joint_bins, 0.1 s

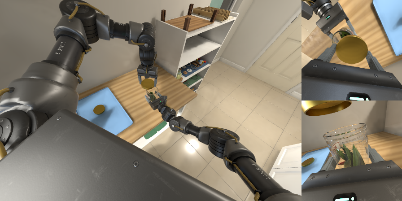R joints 50 -5 -106 60 31 -6 -119, 558 239 139, 53 85 -5, 85 -53 0, 82. L joints 106 32 -114 97 -73 11 166, 548 260 255, 0 1 -100, -20 98 1, 90. Torso joints 885. Base. Head 26 53. Camera 117 31 722, 54 26 -80, 43 -90 0

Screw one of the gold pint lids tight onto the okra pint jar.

128 128 128 128 128 128 128 162 118 126 140 124 119 120 132 173 128 128 128 128 128 128
